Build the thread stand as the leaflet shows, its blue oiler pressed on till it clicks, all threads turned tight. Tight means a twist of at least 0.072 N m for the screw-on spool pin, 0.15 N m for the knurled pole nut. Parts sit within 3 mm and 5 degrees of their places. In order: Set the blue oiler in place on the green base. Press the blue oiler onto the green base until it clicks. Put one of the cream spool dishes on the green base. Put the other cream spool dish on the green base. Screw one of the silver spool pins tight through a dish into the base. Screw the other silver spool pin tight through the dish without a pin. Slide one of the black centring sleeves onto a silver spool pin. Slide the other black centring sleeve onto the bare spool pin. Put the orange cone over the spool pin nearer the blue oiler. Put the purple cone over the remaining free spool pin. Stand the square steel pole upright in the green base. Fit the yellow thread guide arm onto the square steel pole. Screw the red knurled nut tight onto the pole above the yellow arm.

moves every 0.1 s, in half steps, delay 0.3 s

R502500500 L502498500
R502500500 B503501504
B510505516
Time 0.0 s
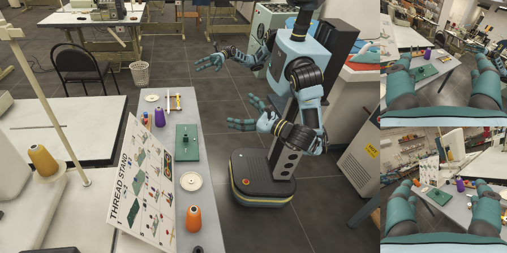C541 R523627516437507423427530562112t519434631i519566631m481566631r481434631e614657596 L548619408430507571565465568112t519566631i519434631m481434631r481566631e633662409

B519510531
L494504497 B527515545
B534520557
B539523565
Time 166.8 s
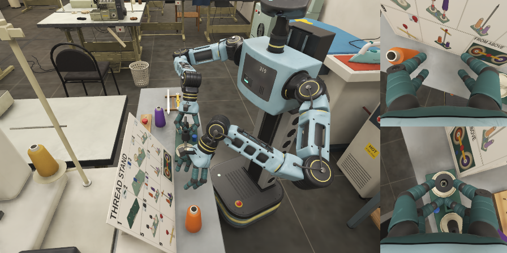C541 R497660421491588454402499518028t519479631i519523631m481507626r481494626e492620522 L498656361457588482461500592062t519539631i519461631m481461631r481538631e591630347

R502562502
R502542502
R502522502
hold
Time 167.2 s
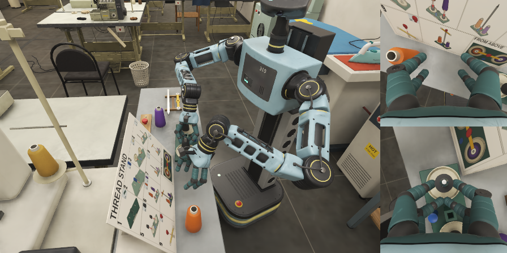C541 R497673421490588454402499518028t518479631i519523631m481507626r481494626e493625523 L498656361457588482461500592062t519539631i519461631m481461631r481538631e591630347

hold
hold
Rt500510497i500483494
Rt500503500i500494499m500499500r500501500
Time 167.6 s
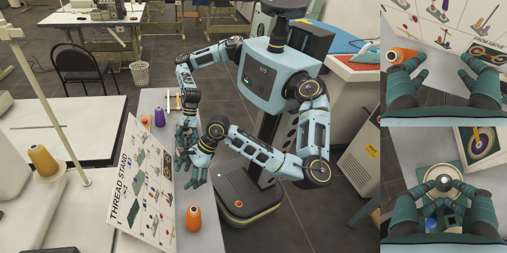C541 R497676421490588454402499518028t518479631i519523631m481507626r481494626e494627523 L498656361457588482461500592062t519539631i519461631m481461631r481538631e591630347

Rt500499500i500501500m500501500r500499500
Rt500497500i500503500m500503500r500497500
Rt500495499i500505499m500505500r500495500
Rt500489500i500510500m500517503r500482503
Rt500493500i500507500m500519504r500481504
Ri500503500m500517504r500483504
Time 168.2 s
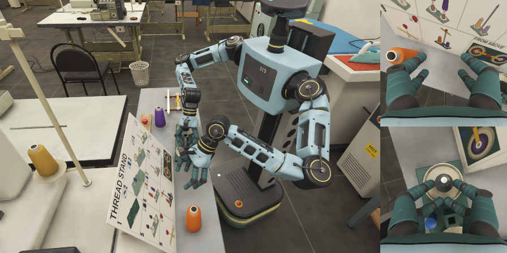C541 R497676421490588454402499518034t518476631i519526631m481509626r481491626e494626523 L498656361457588482461500592062t519539631i519461631m481461631r481538631e591630347

Rm500511502r500490502
Rm500506501r500494501
hold
hold
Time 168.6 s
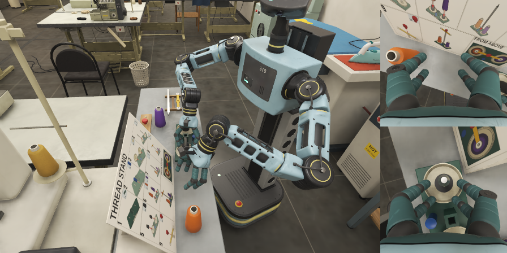C541 R497676421490588454402499518047t518469631i519532631m481527630r481473631e494626523 L498656361457588482461500592062t519539631i519461631m481461631r481538631e591630347

hold
Rr500499500
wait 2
R503480507t500510500i500490500m500496500r500505500 L506488485500496500500
R502458512500502500500 L511476463500494502500
R503430521500508500500t500505500i500495500m500496500 L518464434500490502500
R500412530500518500500t500503500i500496500m500496500r500505500 L523460412500486502500
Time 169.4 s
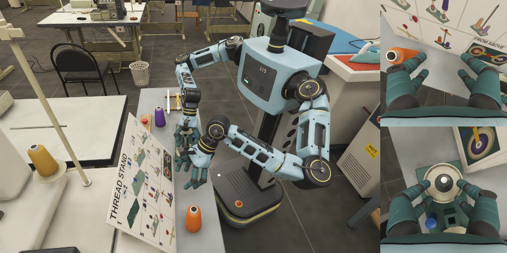C541 R497675421490588454402499518044t518470631i519530631m481530631r481470631e494626523 L498656361457588481461500592062t519539631i519461631m481461631r481538631e591630347

R490406543500530500500m500496500r500505500 L525462398500484502500
R476410555502538500500m500496500r500505500 L525468397498484502500
R465422564502542498500m500499500r500501500e498460540 L522482414498486500500
R456434568502544498500t500504499i500493498m500494499r500506498e501464547 L517498438498490500500
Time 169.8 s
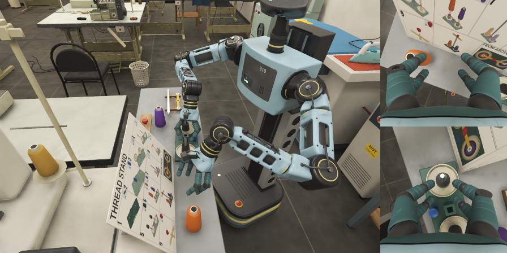C541 R497664425487588454403499525030t518477631i519523631m481526631r481475631e493621526 L501650349457588479455499589062t519539631i519461631m481461631r481538631e596626344

R449446572502544498500t500501500i500499500m500498500r500501500e505466547 L511516467
R447456573502544498500t500503499i500494499m500494499r500506499 L504526486
R443460575502544498500t500499501i500502501m500500501r500499501 L502522498
R443464575502544498500
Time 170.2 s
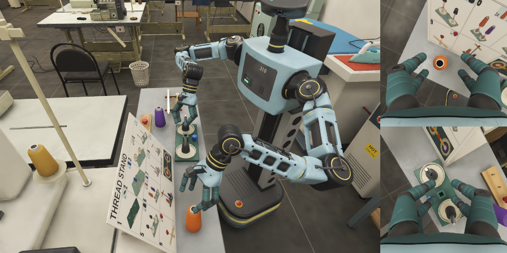C541 R490650436477588459412499548023t518480630i519519630m481522630r481480630e493615534 L504648334458588476449500586062t519539631i519461631m481461631r481538631e600624343

R439466576502544498500
R438470578500544500500i500502500
R436474580500544500500
R438480580502540500500
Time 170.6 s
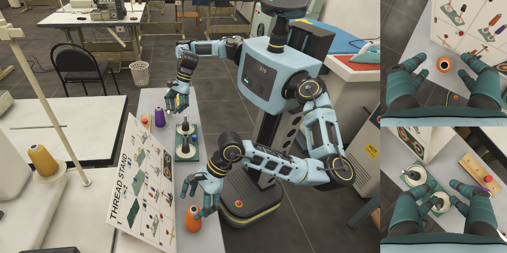C541 R479643451467589469430500572024t518479631i519520631m481521631r481480631e495611543 L504651333458588475448500586062t519539631i519461631m481461631r481538631e601625343

R450494564502532498500
R465506546502522500500
R482510524500512500500
hold
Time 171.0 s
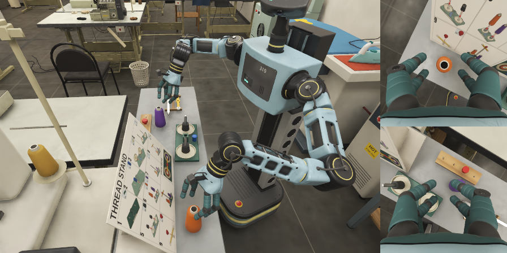C541 R469639463462589476448500585025t518479631i519521631m481521631r481480631e499609550 L504651333458587475448500586062t519539631i519461631m481461631r481538631e601625343

R499502504500502500500
hold
R502500500
L502502502
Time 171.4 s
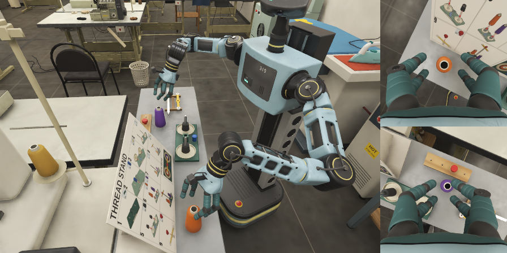C541 R465641467461590479454500589025t518479631i519521631m481521631r481480631e500609552 L504651333459588475448500586062t519539631i519461631m481461631r481538631e601625343

L502518502
L504540503e508506501
Re498494500 L504558503e512510504
L502566502e512512504
L502564502e507516505
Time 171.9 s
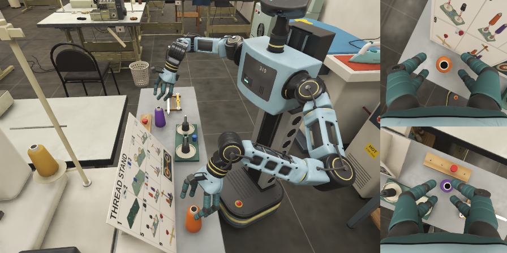C541 R465641467460590480454500589025t518479631i519521631m481521631r481480631e500609552 L504653333459588475448500586062t519539631i519461631m481461631r481538631e601625343

L502554500
L504534503
L502516500
hold
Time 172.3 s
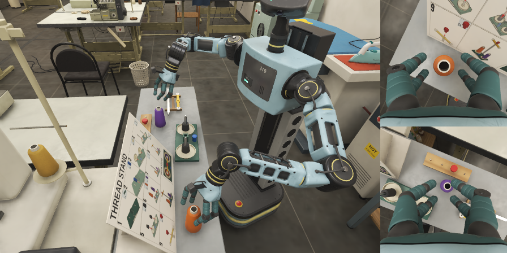C541 R465641467460590480454500589025t518479631i519521631m481521631r481480631e500608552 L504664334459588475448500586062t519539631i519461631m481461631r481538631e603628344

L502500500t500494500i500506500m500506500r500494500
Lt500488500i500512500m500512500r500488500
Lt500488500i500512500m500512500r500488500
Lt500488500i500512500m500512500r500488500
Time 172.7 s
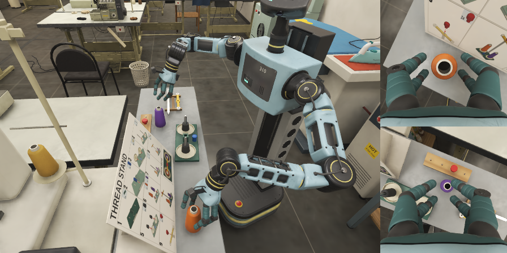C541 R465641467460590480454500589025t518479631i519521631m481521631r481480631e500608552 L504668334459588475448500586062t519539631i519461631m481461631r481538631e604628344

Lt500488500i500512500m500512500r500488500
Lt500498499i500503499m500502499r500497499
Lt500497498i500508497m500507498r500491497
Lt500492496i500516494m500515495r500484494
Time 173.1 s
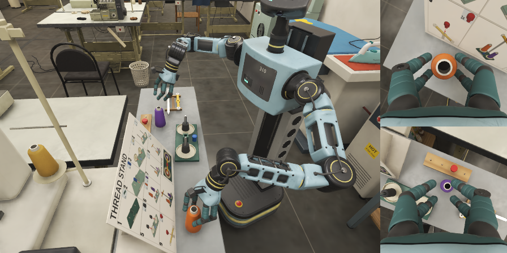C541 R465641467460590480454500589025t518479631i519521631m481521631r481480631e500609552 L504668334459588475448500586035t519525631i519473631m481474631r481526631e604628344

Lt500489496i500519493m500518494r500481493
Li500517495r500482494
Lt499491498
Lm500516495
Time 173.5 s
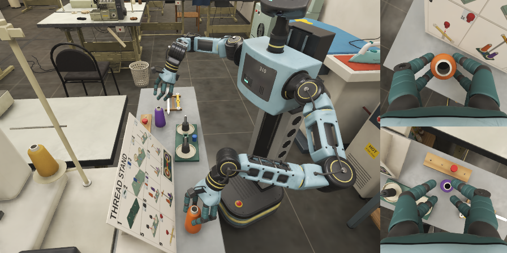C541 R465641467460590480454500589025t518479631i519521631m481521631r481480631e500609552 L505668334459588475448500586030t519522630i519476630m481476630r481524631e604628344

hold
hold
L499482504
L496466512
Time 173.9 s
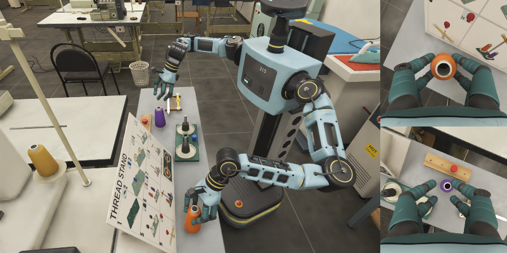C541 R465641467460590480454500589025t518479631i519521631m481521631r481480631e500609552 L504668334459588475448500586029t519522630i519477630m481476630r481524630e604628344

L487450536
L477444563
L470438593
L472432611
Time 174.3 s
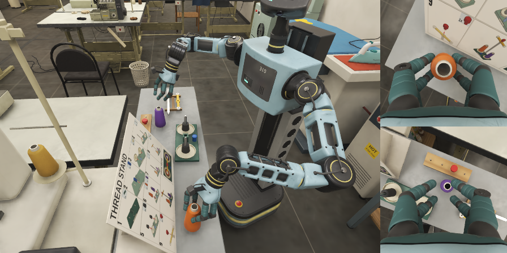C541 R465641467460590480454500589025t518479631i519521631m481521631r481480631e500609552 L504663336459588475448500586029t519522630i519477630m481476630r481523630e602628344

L478428622500512500500
L486428627500528500500e439494514
L492430628500546500500e450488511
L498430627502558500500e454488512
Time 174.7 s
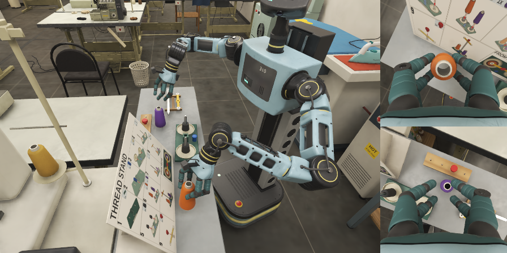C541 R465641467460590480454500589025t518479631i519521631m481521631r481480631e500609552 L499652353458587475450500586029t519522630i519477630m481476630r481524630e591629346

L504434628502566500500e456486512
L506438630502570500500
L509446635500568500500
L509454637502562500500
